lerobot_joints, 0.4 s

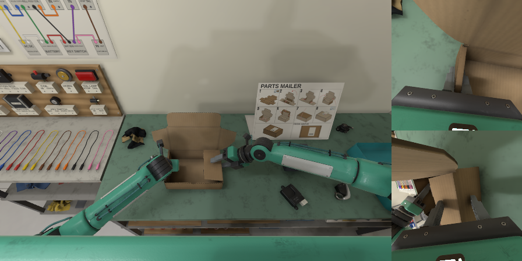R joints 49 50 -83 109 77 -36 52, 491 -101 81, 14 67 -73, 0 -74 -67, 59. L joints 14 26 -47 111 2 -79 52, 517 125 31, 55 0 -84, -1 -100 0, 9. Torso joints 712. Base. Head 0 50. Camera 127 -1 738, 64 0 -77, 0 -100 0
{"right_j1.pos": 48.9, "right_j2.pos": 50.0, "right_j3.pos": -82.7, "right_j4.pos": 108.9, "right_j5.pos": 76.7, "right_j6.pos": -35.7, "right_j7.pos": 52.5, "right_grip.pos": 54, "left_j1.pos": 13.5, "left_j2.pos": 25.7, "left_j3.pos": -47.5, "left_j4.pos": 111.1, "left_j5.pos": 1.8, "left_j6.pos": -79.0, "left_j7.pos": 51.8, "left_grip.pos": 8, "t1.pos": 711.5, "forward.pos": 0.0, "left.pos": 0.0, "turn_left.pos": 0.0, "pan.pos": 0.1, "tilt.pos": 50.0}

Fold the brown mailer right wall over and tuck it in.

{"right_j1.pos": 50.8, "right_j2.pos": 41.8, "right_j3.pos": -86.0, "right_j4.pos": 111.9, "right_j5.pos": 39.8, "right_j6.pos": -57.8, "right_j7.pos": 80.4, "right_grip.pos": 41, "left_j1.pos": 12.5, "left_j2.pos": 25.8, "left_j3.pos": -47.9, "left_j4.pos": 109.5, "left_j5.pos": -0.3, "left_j6.pos": -75.7, "left_j7.pos": 52.9, "left_grip.pos": 0, "t1.pos": 710.7, "forward.pos": -0.1, "left.pos": -0.1, "turn_left.pos": 0.0, "pan.pos": 0.1, "tilt.pos": 50.0}
